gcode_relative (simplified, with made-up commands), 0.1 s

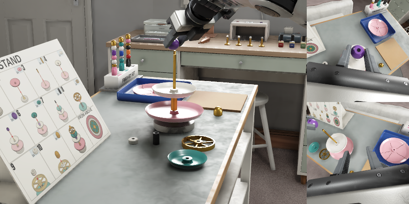R 505 -296 270, 64 42 -64, 55 -83 0, 42. L 555 -75 256, 54 -54 -64, -71 -71 0, 32. Base. Camera 352 1195 484, 19 -94 -30, -98 -20 0

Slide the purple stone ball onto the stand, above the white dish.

T2 G91 G1 X-0.2 Y-9.0 Z0.8 A0.0 B0.0 C-1.4 S22.1
